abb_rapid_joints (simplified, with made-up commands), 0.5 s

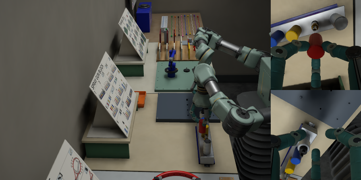R joints 111 31 -91 119 -105 108 59, 391 -103 137, 0 0 -100, -100 10 0, 41, tips 0 -29 146, 25 14 147, -25 14 146. L joints 98 36 -74 111 -127 136 126, 435 155 155, 0 0 -100, -15 99 0, 26, tips 0 21 146, 18 -10 146, -19 -11 146. Torso joints 300. Base. Camera 693 1539 1037, 2 -89 -46, -100 0 -5
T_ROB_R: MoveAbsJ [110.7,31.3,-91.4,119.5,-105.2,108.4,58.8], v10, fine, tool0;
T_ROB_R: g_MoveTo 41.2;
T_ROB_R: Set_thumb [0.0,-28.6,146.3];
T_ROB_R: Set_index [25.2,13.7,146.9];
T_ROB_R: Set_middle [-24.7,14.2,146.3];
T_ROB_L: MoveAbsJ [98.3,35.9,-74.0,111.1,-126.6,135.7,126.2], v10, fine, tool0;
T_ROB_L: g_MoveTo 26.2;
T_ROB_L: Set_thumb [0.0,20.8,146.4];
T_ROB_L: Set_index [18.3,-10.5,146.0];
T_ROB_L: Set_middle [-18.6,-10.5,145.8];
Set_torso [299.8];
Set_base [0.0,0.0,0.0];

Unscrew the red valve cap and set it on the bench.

T_ROB_R: g_MoveTo 41.4;
T_ROB_R: Set_thumb [0.0,-27.9,146.3];
T_ROB_R: Set_index [24.9,13.3,146.8];
T_ROB_R: Set_middle [-24.1,15.0,146.2];
T_ROB_L: MoveAbsJ [93.6,32.6,-83.8,100.9,-126.8,119.9,90.2], v200, fine, tool0;
T_ROB_L: g_MoveTo 11.6;
T_ROB_L: Set_thumb [0.0,4.9,139.2];
T_ROB_L: Set_index [-0.8,1.1,135.1];
T_ROB_L: Set_middle [-0.9,1.6,135.7];
Set_base [-0.2,0.1,0.0];
